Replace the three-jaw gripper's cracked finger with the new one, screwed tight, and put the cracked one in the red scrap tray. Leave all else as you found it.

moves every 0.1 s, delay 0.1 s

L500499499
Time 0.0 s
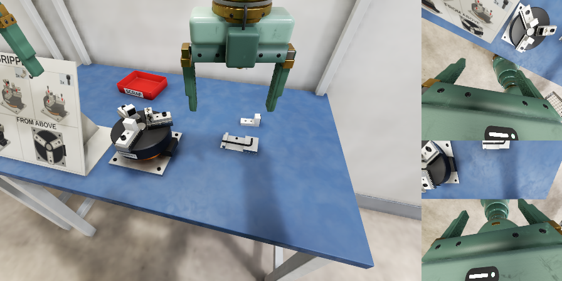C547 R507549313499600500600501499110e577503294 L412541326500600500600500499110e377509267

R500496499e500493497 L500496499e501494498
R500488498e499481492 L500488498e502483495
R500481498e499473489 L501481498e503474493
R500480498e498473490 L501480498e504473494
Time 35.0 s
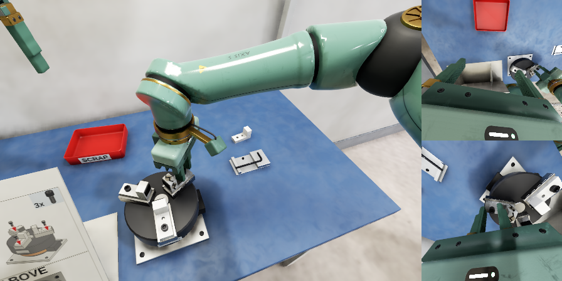C547 R484596313500600500459500409024e554525304 L412542329501600500600499499110e379505268

R500500499500552500500
R500499499501552500500
R500499499501552499500e500512502
R500500500500552500500
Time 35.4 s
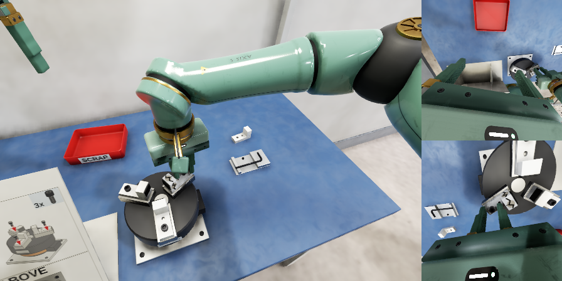C547 R483596313500600500406500467024e555528305 L412542329501600500600499499110e379505268

R500500500500552500500
R501500499500551500500
R500500499500552500500
R500499499500552500500
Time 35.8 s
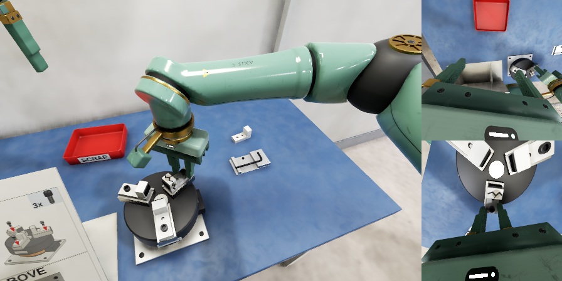C547 R484596313500600500411500545024e555533305 L412541329500600500600500499110e379505268

R500499500500552500500
R500500500500552500500
R500500500500552499500
R500500499500549499500
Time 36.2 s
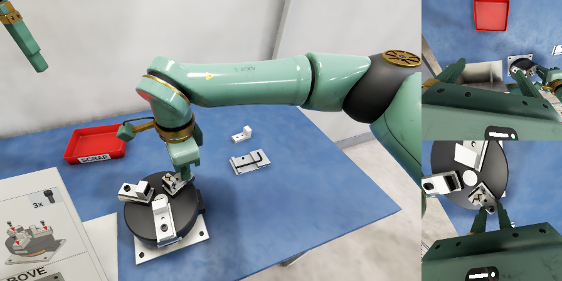C547 R483596313499600500470500596024e556537306 L412541329501600500600499499110e379505268

R500500499501530500500
hold
R500499500500501500500
R500499500500500500476
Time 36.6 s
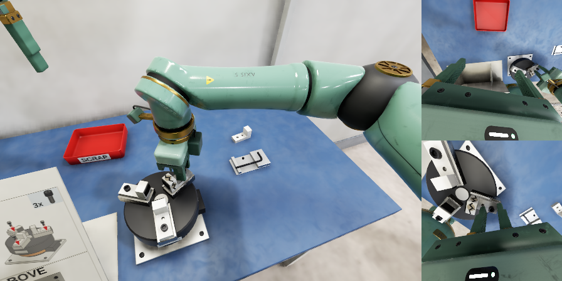C547 R483596313500600500517500599024e556540306 L412541329501600500600499499110e379505268

hold
hold
hold
hold
hold
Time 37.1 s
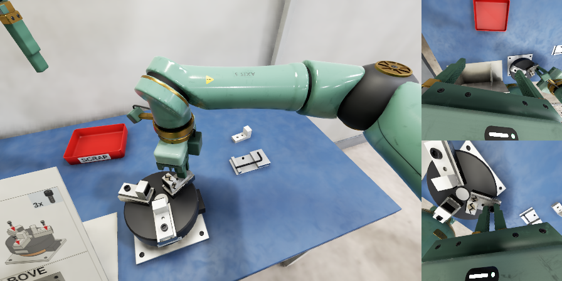C547 R483596313500600500517500599011e556540306 L412541329501600500600499499110e379505268

R501500500500478500500
R501500500500456500500
R501500500500449500500
R501500500500448500500
